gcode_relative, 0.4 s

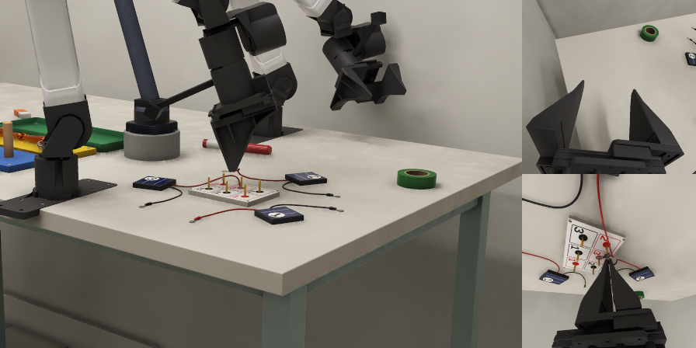R 249 -123 41, 30 16 -94, -52 86 -2, 3. L 301 336 107, 72 -41 -56, -53 -84 -8, 75. Camera 953 -1208 333, -50 83 -23, 85 52 2

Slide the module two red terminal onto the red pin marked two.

T1 G91 G1 X-0.8 Y-0.5 Z-8.2 A-1.1 B1.2 C0.0 S0.0
